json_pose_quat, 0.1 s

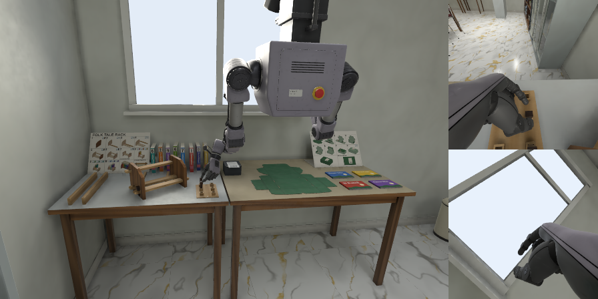R 578 -318 1441, 78 -12 -61, 62 11 77, 11, tips 15 28 124, 22 65 125, 5 43 74, -11 40 66, -27 38 59. L 425 322 865, 12 57 -81, 94 21 29, 15, tips 15 -25 125, 22 -68 126, 5 -43 74, -11 -40 66, -27 -38 60. Base. Camera -907 429 1438, 95 -16 -28, -16 -99 2
{"right": {"position": [0.578, -0.318, 1.441], "rotation": [0.360, 0.617, 0.653, 0.252], "gripper": 0.011, "thumb": [0.015, 0.028, 0.124], "index": [0.022, 0.065, 0.125], "middle": [0.005, 0.043, 0.074], "ring": [-0.011, 0.040, 0.066], "little": [-0.027, 0.038, 0.059]}, "left": {"position": [0.425, 0.322, 0.865], "rotation": [0.126, -0.565, -0.766, -0.279], "gripper": 0.015, "thumb": [0.015, -0.025, 0.125], "index": [0.022, -0.068, 0.126], "middle": [0.005, -0.043, 0.074], "ring": [-0.011, -0.040, 0.066], "little": [-0.027, -0.038, 0.060]}, "base": [0.000, 0.000, 0.000]}

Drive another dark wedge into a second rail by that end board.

{"right": {"position": [0.578, -0.315, 1.440], "rotation": [0.360, 0.618, 0.652, 0.252], "gripper": 0.012, "little": [-0.027, 0.038, 0.060]}, "left": {"position": [0.424, 0.327, 0.865], "rotation": [0.126, -0.565, -0.766, -0.280]}, "base": [-0.001, -0.001, -0.003]}
